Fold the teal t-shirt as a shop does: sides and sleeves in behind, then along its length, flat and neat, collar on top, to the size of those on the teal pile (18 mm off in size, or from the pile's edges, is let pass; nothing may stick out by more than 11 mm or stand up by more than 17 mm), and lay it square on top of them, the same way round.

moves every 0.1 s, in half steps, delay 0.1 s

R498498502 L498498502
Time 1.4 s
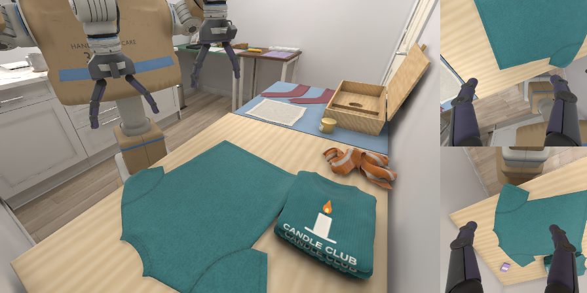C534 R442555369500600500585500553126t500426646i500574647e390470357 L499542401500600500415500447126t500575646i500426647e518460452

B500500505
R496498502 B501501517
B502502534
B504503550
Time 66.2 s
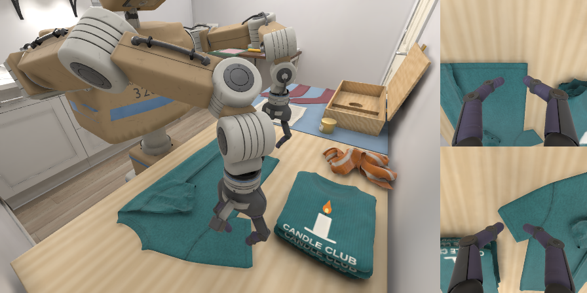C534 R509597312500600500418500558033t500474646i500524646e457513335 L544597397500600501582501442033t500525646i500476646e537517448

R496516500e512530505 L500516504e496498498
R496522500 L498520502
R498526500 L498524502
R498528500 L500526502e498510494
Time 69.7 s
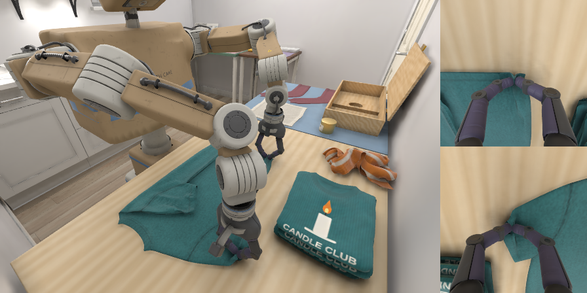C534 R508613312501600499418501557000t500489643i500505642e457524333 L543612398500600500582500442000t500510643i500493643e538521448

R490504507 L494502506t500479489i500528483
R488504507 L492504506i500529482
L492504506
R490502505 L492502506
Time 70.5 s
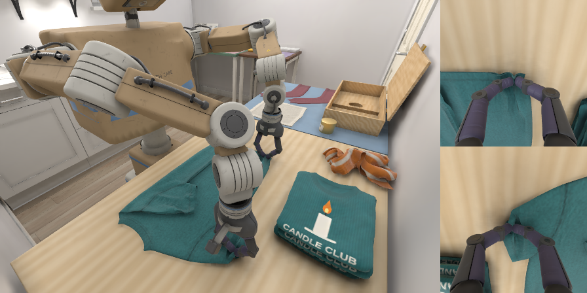C534 R507613312501600500418501558000t500490643i500505642e456523332 L542612399500600500582500442000t500510643i500493643e538521449

hold
hold
L498504504
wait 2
R494500504 L498502504
R494494504
R494486504t500521489 L496498504
R494476504i500473483e504498502 L496494504
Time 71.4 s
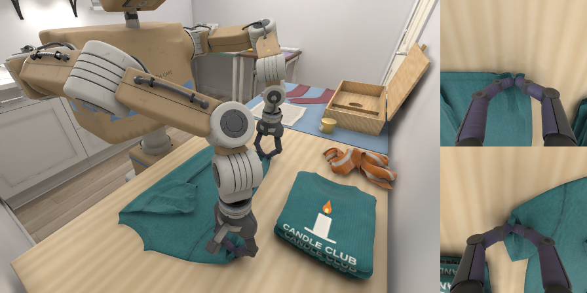C534 R507612313500600500418500558000t500490643i500505642e456522332 L542612399500600500582500442000t500509643i500493643e538521449

R492468506e500496502 L496492504
R487462509e496490496 L496488504t500479488
R483458513 L496486504i500530481
R477456515 L494486506
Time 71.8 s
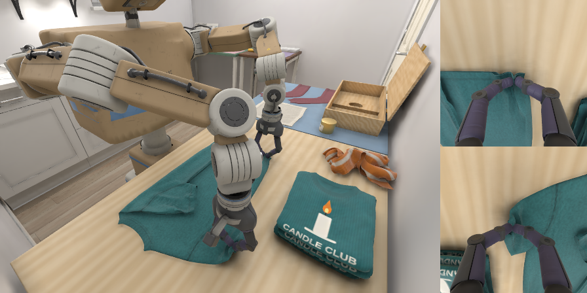C534 R506605313501600500418501558000t500490643i500505642e454518329 L542611400500600500582500442000t500509643i500493643e538519449

R473454518 L494486506
R469454522 L494484508
R464458526 L492486508
R460460530i500472483 L489486509
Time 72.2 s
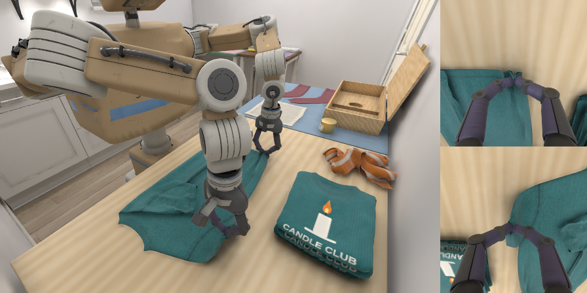C534 R501596317501600499418501558000t500490643i500505642e447510324 L541608400500600500582500442000t500509643i500493643e539518451

R458462532e469468484 L489488509
R458466532e471464490 L489488509e498488502
R458472534t500522488i500472482e472466494 L489490509e498484502
R460476532e476476493 L492490508e498486500
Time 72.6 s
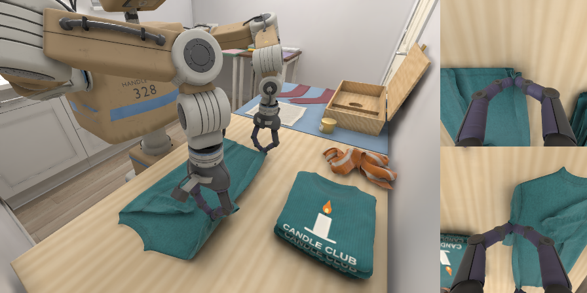C534 R493589323501600499418501558000t500490644i500505642e439502321 L539606402500600500582500442000t500509643i500493643e539515452

R462482526e481486491 L494494508
R469484522 L494494508
R477490519 L494496506
R485492513 L496496504
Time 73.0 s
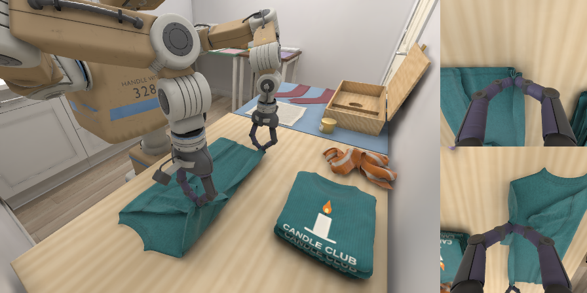C534 R486586328501600500418501558000t500490644i500505643e434500318 L538605403500600500582500442000t500509643i500493643e539514453

hold
hold
hold
hold
hold
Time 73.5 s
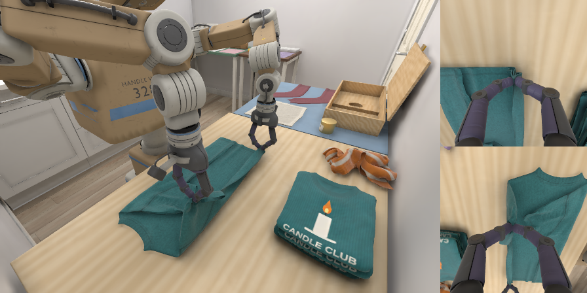C534 R485586329500600500418500558000t500490644i500505642e434499318 L537605403500600500582500442000t500509643i500493643e539514453

R502496502
hold
R500498502
hold
hold
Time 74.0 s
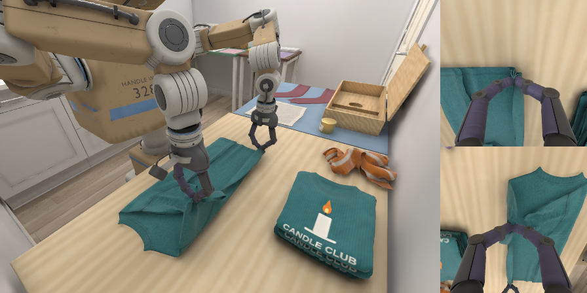C534 R485586329500600500418500558000t500490644i500505642e434500318 L537605403500600500582500442000t500509643i500493643e539514453

hold
R496498504 L496496504
R492498508
R485498513 L496498504
R479498517 L496498506
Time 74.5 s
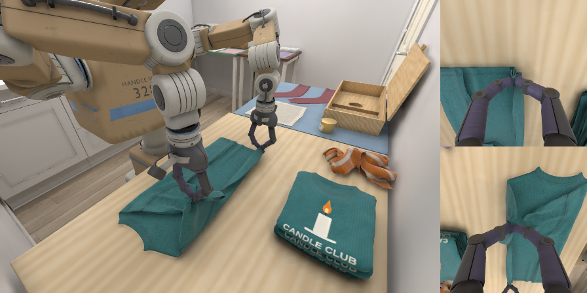C534 R484586330500600500418500558000t500490644i500505642e433500318 L537605403500600500582500442000t500509643i500493643e539514453

R473500520e488492497 L494498508
R468504524e488486501 L492498508
R466508526 L490498507
R464512528 L490500507
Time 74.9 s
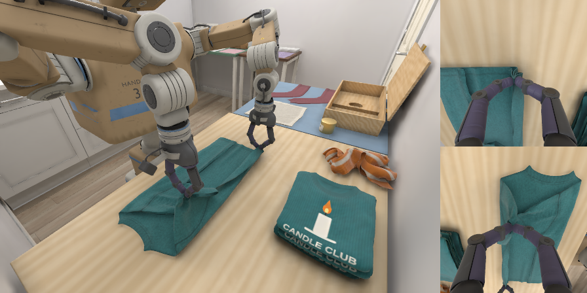C534 R478587334500600500418501558000t500490644i500505642e430497317 L535605404500600500582500442000t500509643i500493643e540514454

R462516530 L492500508
R462520530 L489502509
R464526528 L492500508
R468530526 L492502508
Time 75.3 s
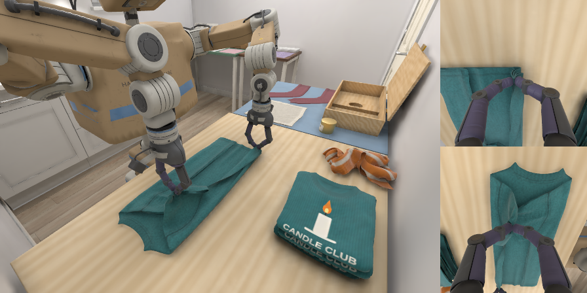C534 R471592340501600500418501558000t500490644i500505642e428500315 L534606406500600500582500442000t500509643i500493643e540514455

R471532522502500502500 L492502508
R475532521 L492502508
R479530517 L494502506
R481528515 L496502504
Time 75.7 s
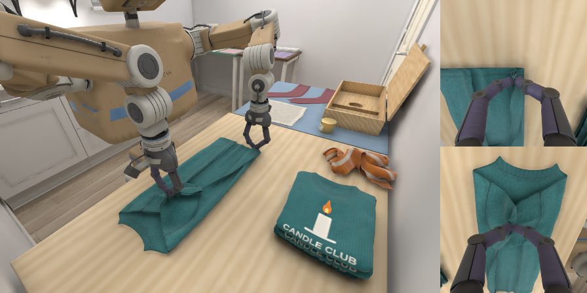C534 R465599344500600500418499558000t500490644i500505642e429504313 L533607407500600500582500442000t500509643i500493643e541515455

R485526511 L496500504
R489522509 L496500504
R492516506 L498500504
R496508504
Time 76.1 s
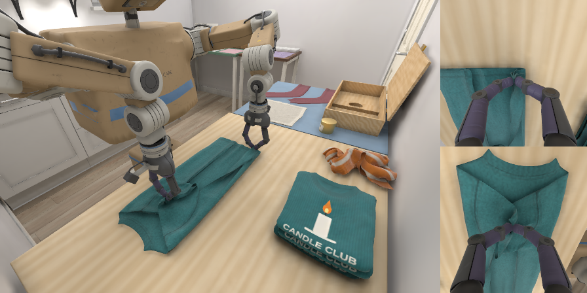C534 R463604346500600500418499558000t500490644i500505642e431508313 L532607407500600500582500442000t500509643i500493643e541515455

hold
L498498502
R498498502
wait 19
Ri500472482
hold
hold
hold
hold
hold
hold
hold
hold
hold
hold
hold
hold
hold
hold
hold
hold
R498498504
R496498506t500523487 L498498504
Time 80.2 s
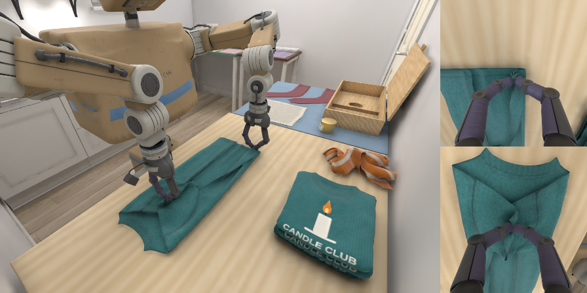C534 R463605346500600501418499558000t500490644i500505642e431508312 L532608407500600500582500442000t500509643i500493643e541515455

R492500508 L498500504
R490500507498502498500 L496500504498500500500
R488500507 L496500504
R489500509
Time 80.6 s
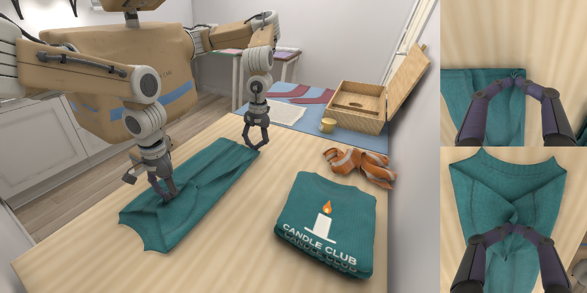C534 R461605347501600500419501558000t500490644i500505642e431508312 L532608407500600500582500442000t500509643i500493643e541516456

R492502508 L498500504
R494500506t500522488 Lt500479489i500529482
Rt500512493i500484491 L498498504t500489494i500518490
Rt500493500i500508501 Lt500508501i500494501
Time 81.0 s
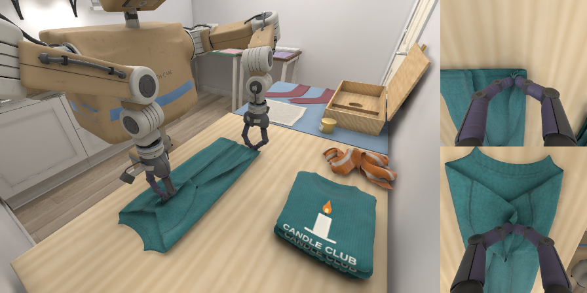C534 R460606348501600500419501558000t500490644i500505642e431509312 L531608408500600500582500442000t500510644i500493643e541516456

R498498502t500479502i500526504 Lt500522502i500477503
Rt500477502i500531504 Lt500524503i500472504
Ri500523503 Li500479502
Rt500494500i500509501 Lt500506500i500491500
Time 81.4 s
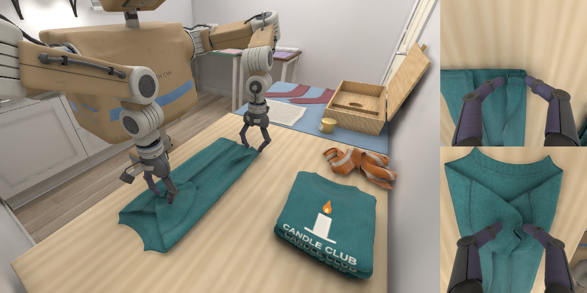C534 R460606348500600500419500558047t500467646i500531646e431509312 L531608408500600500582500442047t500533646i500469647e541516456

Rt500499500 Li500498500
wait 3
R498496502500500502500
R500496502502500504500 L498498502502498502500
R500496502504500506500 L500496500504498506500
